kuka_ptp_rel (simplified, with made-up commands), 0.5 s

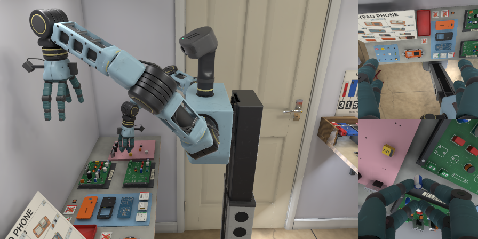R joints 102 63 -122 117 80 -58 -68, 448 -243 85, 17 10 -98, -54 84 -1, 8, tips 18 -12 130, 19 12 131, -19 6 130, -19 -6 130. L joints 153 33 -130 62 -47 115 -70, 454 296 534, 0 0 -100, 0 -100 0, 112, tips 19 66 131, 19 -66 131, -19 -66 131, -19 66 131. Torso joints 775. Base. Camera 103 998 813, 4 -91 -41, -100 -5 0

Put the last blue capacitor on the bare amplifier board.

R: PTP_REL {A1 -7.77, A2 -20.77, A3 6.20, A4 6.07, A5 -10.27, A6 -12.34, A7 62.52}
R: GRIP(0.0)
L: PTP_REL {A1 0.04, A2 0.08, A3 -0.01, A4 0.13, A5 -0.01, A6 -0.05, A7 0.04}
